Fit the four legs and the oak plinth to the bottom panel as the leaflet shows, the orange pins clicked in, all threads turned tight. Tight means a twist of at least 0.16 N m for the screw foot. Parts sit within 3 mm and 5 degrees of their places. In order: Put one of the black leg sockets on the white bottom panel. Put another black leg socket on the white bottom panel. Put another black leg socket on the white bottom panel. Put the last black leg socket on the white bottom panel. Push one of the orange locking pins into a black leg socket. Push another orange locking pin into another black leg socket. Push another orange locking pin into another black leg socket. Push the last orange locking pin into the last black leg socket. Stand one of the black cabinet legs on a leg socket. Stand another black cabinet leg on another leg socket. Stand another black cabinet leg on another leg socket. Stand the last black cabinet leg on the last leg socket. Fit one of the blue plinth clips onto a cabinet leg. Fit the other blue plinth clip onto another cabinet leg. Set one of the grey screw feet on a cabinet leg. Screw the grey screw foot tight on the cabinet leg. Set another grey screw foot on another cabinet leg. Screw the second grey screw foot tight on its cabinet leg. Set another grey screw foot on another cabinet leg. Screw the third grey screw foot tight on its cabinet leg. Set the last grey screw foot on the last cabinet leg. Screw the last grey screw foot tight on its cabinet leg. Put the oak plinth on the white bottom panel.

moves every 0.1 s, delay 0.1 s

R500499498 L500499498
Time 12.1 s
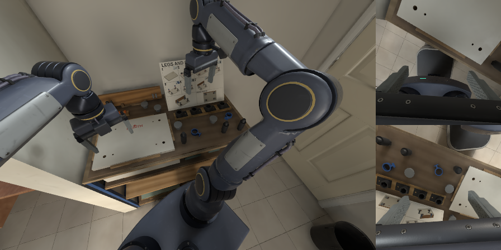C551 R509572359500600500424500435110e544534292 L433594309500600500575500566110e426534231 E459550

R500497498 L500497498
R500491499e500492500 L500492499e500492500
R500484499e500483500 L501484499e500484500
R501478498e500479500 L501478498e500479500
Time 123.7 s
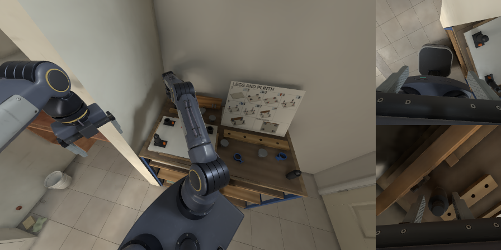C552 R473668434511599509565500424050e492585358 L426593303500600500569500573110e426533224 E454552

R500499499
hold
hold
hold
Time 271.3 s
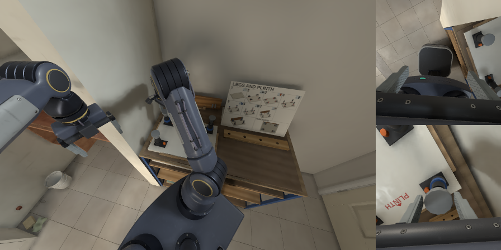C552 R461649390500600500417500556057e485549327 L426593303500600500569500573110e426533224 E454552

R500499499500442500500
R500499499500442500500
R501498499500443500500
R501499499500442500500
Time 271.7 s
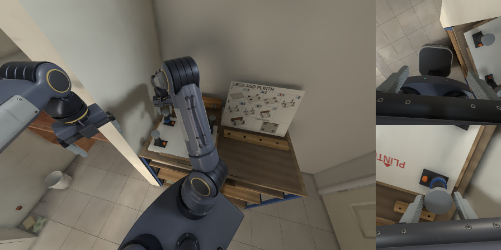C552 R462649390500600500404500472057e492549331 L426593303500600500569500573110e426533224 E454552

R500499499500441500500
R500499499500442501500
R500499498501442501500
R500499498501442500500
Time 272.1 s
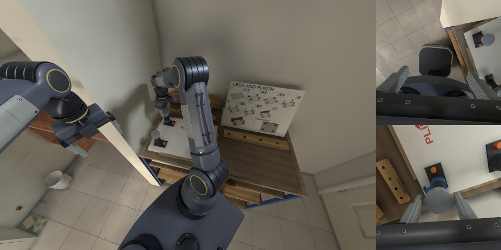C552 R462649390500600500461499408057e499549334 L426593303500600500569500573110e426533224 E454552

R500499499501441500500
R500499499500440500500
R501499499500441500500
R500499499501443500500
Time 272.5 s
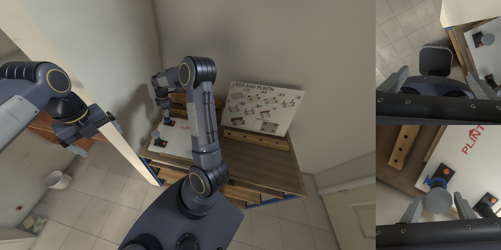C552 R462649390500600499557500418057e506551338 L426593303500600500569500573110e426533224 E454552

R500499499501442500500
R500499498501442500500
R500499498500442500500
R501499499500445500487e505504505
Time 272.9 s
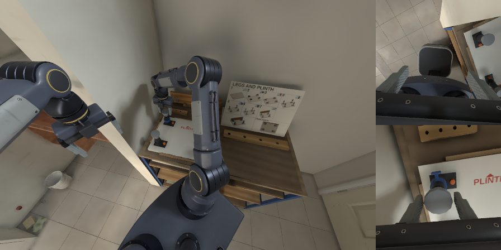C552 R461649390500600500598500481057e509552340 L426593303500600500569500573110e426533224 E454552

R500499499500466500500
hold
hold
R500499499501500500500
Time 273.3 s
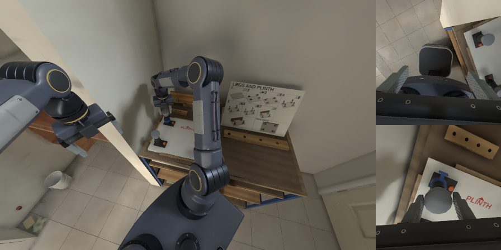C552 R461649390500600499597500522049e511553341 L426593303500600500569500573110e426533224 E454552

hold
R500499499500504500500
R501500499500525500493
R500500498500547500504
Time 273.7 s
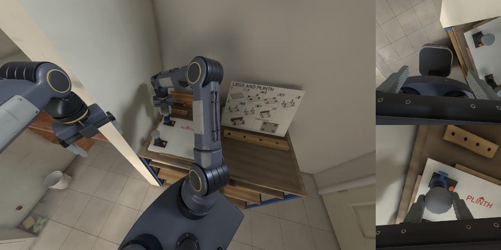C552 R461649390500600500599500516048e510553341 L426593303500600500569500573110e426533224 E454552

R500500498500557500500
R500500499500559500500
R500500499500559500500
R500500499500558500500
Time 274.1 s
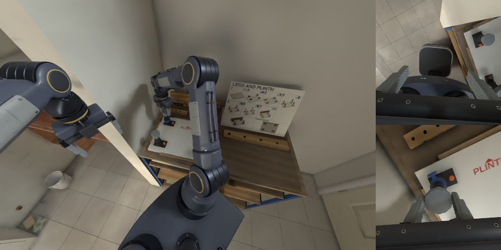C552 R461650390500600500577500436048e507552339 L426593303500600500569500573110e426533224 E454552

R500500499500558500500
R500500499500560500500
R501500499500559500500
R501500499500558500500
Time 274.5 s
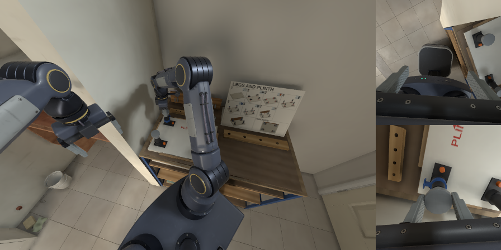C552 R461650390500600500498500400048e502550336 L426593303500600500569500573110e426533224 E454552

R500500499500558500500
R500500499500558500500
R500500498500559500500
R500500498500558500500
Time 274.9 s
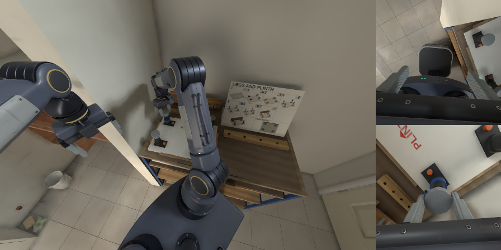C552 R461650390500600500421500438048e496549333 L426593303500600500569500573110e426533224 E454552

R500500499500559500500
R500500499500559500500
R501500499500559500500e481502491
R501500499500558500500
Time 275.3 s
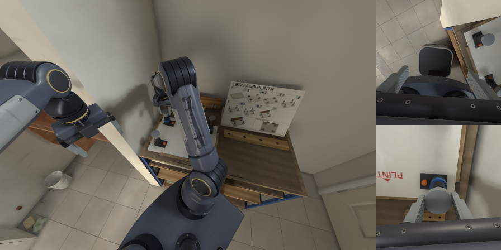C552 R461650390500600500403500523048e490549330 L426593303500600500569500573110e426533224 E454552

R500500498500558500500
R500500499500555500510
R500500499500534500509
hold
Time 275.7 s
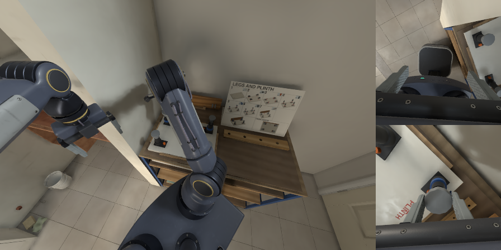C552 R461650390500600500450500586048e482550326 L426593303500600500569500573110e426533224 E454552

hold
R501499499500496500500
R501499498500475500500
R500499498501453500500
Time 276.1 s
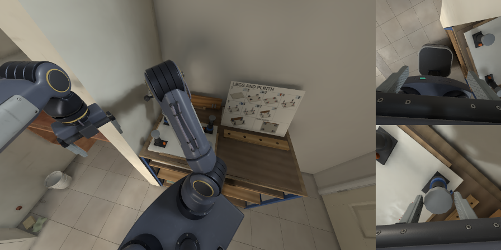C552 R462650390500600500447500585057e482550326 L426593303500600500569500573110e426533224 E454552

R500498499501444500500
R501498499500441500500
R501499499500440500500
R500499499500441500500
